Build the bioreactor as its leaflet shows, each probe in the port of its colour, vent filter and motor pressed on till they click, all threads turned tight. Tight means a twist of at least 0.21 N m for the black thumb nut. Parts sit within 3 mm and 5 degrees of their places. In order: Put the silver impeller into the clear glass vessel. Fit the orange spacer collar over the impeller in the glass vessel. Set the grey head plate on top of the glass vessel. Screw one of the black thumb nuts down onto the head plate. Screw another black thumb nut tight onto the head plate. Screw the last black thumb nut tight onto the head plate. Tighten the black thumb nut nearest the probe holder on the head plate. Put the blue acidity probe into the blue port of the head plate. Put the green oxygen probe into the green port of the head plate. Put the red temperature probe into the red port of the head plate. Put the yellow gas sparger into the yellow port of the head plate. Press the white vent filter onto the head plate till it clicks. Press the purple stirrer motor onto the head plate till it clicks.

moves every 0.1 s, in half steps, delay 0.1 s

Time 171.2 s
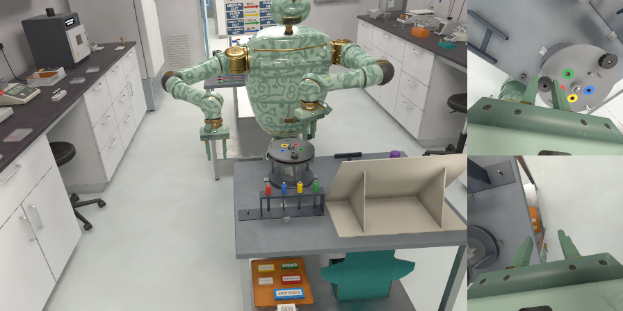C530 R471677544501598480400500496050e426617611 L564667561500600500410500457027e634610577

L504504502500500502500
L504506502
L502506502
L500506502
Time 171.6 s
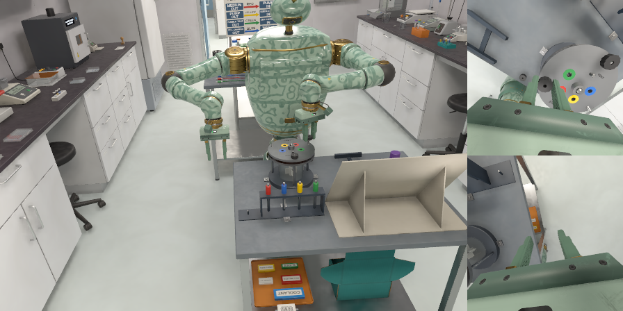C530 R472677544501598480400500496050e426617611 L564668561499600500410500457027e635611577

L500506500
L500506500
L500506500
L500504502
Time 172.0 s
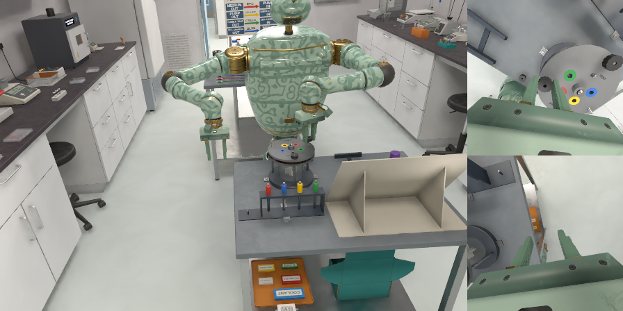C530 R471677544501598480400500496050e426617611 L564670561499600500410500457027e634612577

L502504502
L502504502
L502506500
L500506500
